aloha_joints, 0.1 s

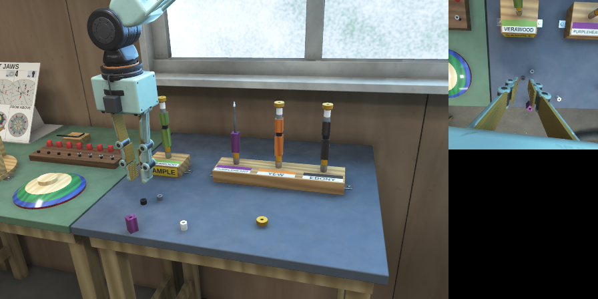R joints 1 58 67 0 55 96, 1015 -22 94, -1 0 -100, -99 12 1, 30. Torso joints 156. Base. Camera 562 721 515, 27 -87 -41, -96 -28 -5
[0.021, 1.020, 1.162, -0.003, 0.968, 1.671, 0.17, 0.156, 0.000, 0.000, 0.000]

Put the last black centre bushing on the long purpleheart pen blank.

[0.024, 1.014, 1.175, 0.002, 0.951, 1.665, 0.17, 0.156, 0.000, 0.000, 0.000]
